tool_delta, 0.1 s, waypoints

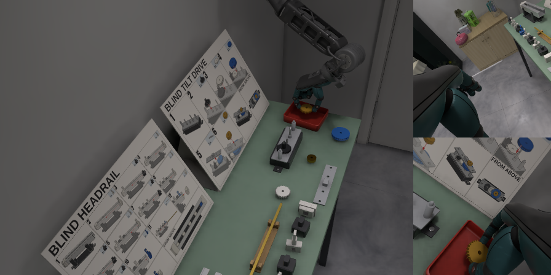R 250 927 1142, 0 100 0, -91 0 41, 20, tips 16 22 124, 16 70 125, 7 45 63, -10 43 56. L 527 680 911, 0 100 0, 25 0 97, 96, tips 15 12 123, 21 -106 124, 4 -106 125, -13 -107 122. Camera 1796, -5 67 74, 100 8 0

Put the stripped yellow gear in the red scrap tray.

R500500511500500499486t501510498i501489498m500500500r500499500 L500500500500500500500
